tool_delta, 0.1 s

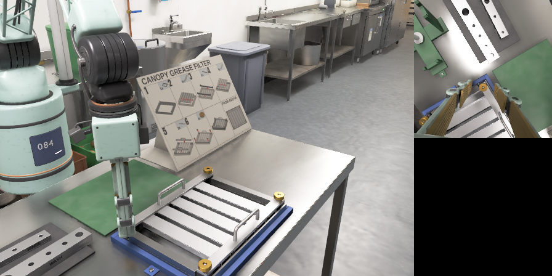R -177 481 673, 0 100 0, -25 0 97, 70. Base. Camera 1422, 0 41 91, 100 0 0

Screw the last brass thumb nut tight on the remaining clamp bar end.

R500500493500500500500 B500500500
